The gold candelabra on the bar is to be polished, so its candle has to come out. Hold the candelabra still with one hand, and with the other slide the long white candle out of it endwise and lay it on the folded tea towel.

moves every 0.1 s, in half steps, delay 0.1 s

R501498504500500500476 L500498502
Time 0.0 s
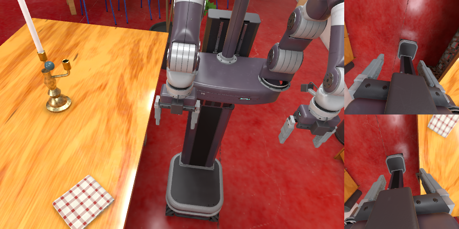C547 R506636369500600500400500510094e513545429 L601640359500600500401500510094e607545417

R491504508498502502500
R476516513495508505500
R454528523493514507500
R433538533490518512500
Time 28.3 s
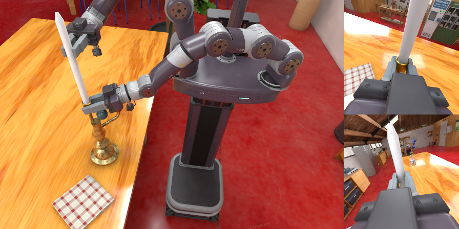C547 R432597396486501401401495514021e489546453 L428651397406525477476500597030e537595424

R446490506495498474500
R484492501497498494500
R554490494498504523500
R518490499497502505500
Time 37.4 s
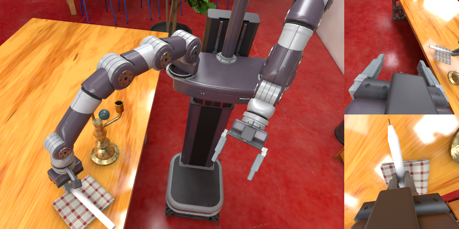C547 R418705347493599492561510579020e462608394 L545642334460564434414500552094e591552411

R501496504
hold
L503498504
hold
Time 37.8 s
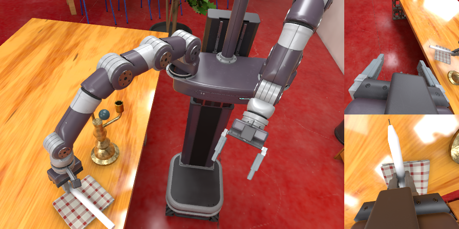C547 R417704348493599492561510579020e462608394 L545642335460564434414500552094e591552411

R502500502
R505508503
R505516505
R505522505
R505522505
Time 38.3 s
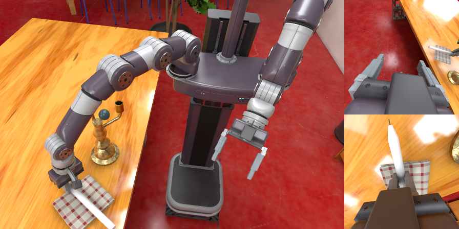C547 R418708348493599492561510579020e462611394 L545642335460564434414500552094e591552411

R503518504
R503514504
R502508502
hold
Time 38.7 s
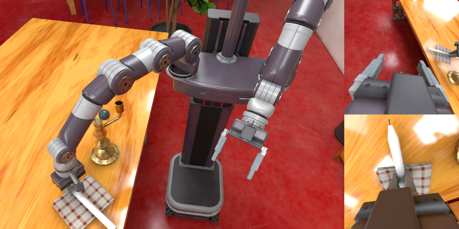C547 R418711348493599492561510579020e461614394 L545642335460564434414500552094e591552411

R502506502
hold
hold
R502500502
R502498502500500500510
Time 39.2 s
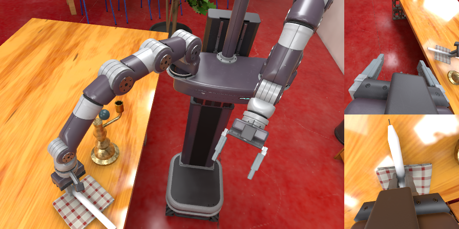C547 R418711348492599493561511579020e461614394 L545642335460564434414500552094e591552411

R502496502500500500507
hold
R505494503
R505494503500500500513
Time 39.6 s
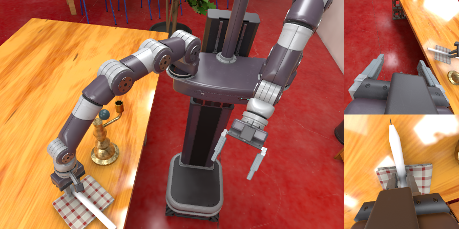C547 R418712348493599493561510579027e461614394 L545642335460564434414500552094e591552411

hold
R502492502
R503482504
R505470505
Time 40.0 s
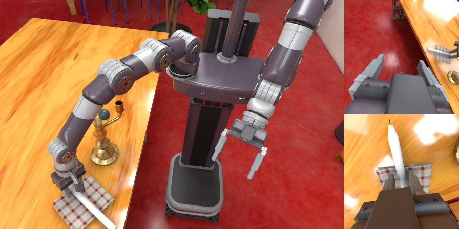C547 R418711348493599493561510579040e462613394 L545642335460564434414500552094e591552411

R507454507
R507436507
R507426507
R505424507500500500540
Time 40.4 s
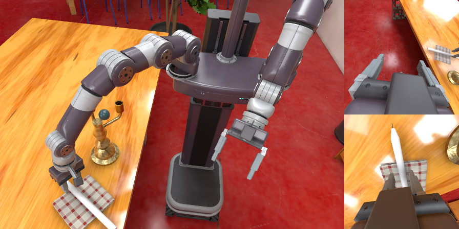C547 R419699349492599493561511579040e463600395 L545642335460564434414500552094e591552411

R505434505500500500540
R505446503500500498540
R505460503500500498521
R503474504
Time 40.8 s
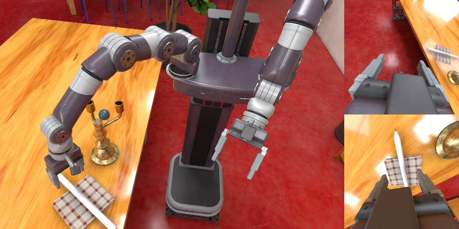C547 R419687350493599492561511579082e465593397 L545642335460564434414500552094e591552411

R503486504
hold
hold
hold
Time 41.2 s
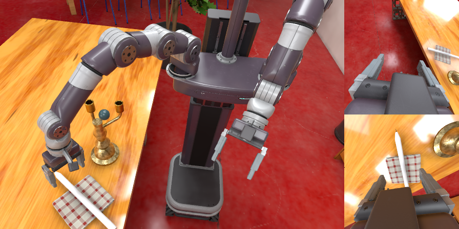C547 R420684350493599492561510579094e465591398 L545642335460564434414500552094e591552411

R507502505499498504476
R514506510495494507500
R523508514490490512500
R533510514485486515500
R545508510483482518500
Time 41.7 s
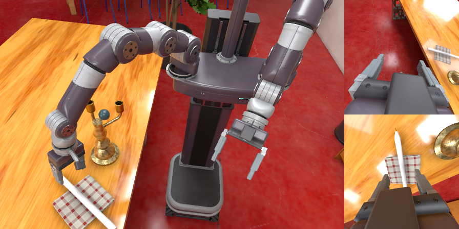C547 R423686352487598486555519581070e468584400 L545642335460564434414500552094e591552411

R552506508483478519500
R558504505484476521500e528466499 Le500500500
R564504502485474519500
R567502501489472518500
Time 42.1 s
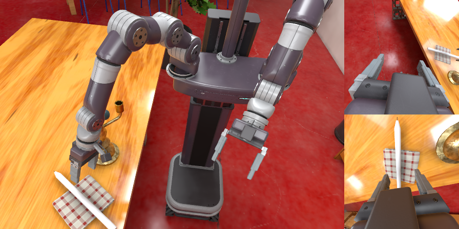C547 R433688353477593473540534585070e473578400 L545642335460564434414500552094e591552411

R573502500489470518500
R582502501491472518500
R587504508491474518500
R580508523496486519500
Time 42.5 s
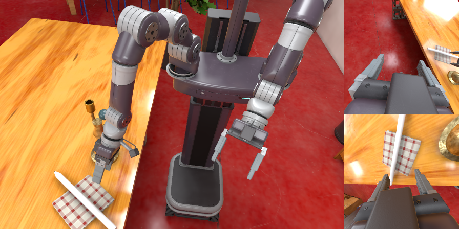C547 R451689352471586459512546588070e483575398 L545642335460564434414500552094e591552411

R563512541501500524500
R539512554505508528500
R518510560512510530500
R503506560516512532500
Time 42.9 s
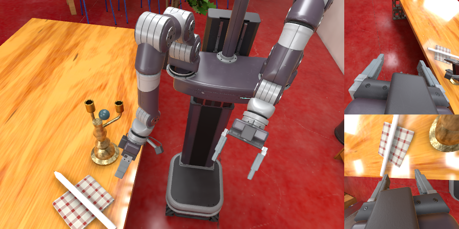C547 R463692361456580460503546589070e493578392 L545642335460564434414500552094e591552411

R497502558518512531500
R492500554518510529500
R487496551518510529500
R484492546520510531500
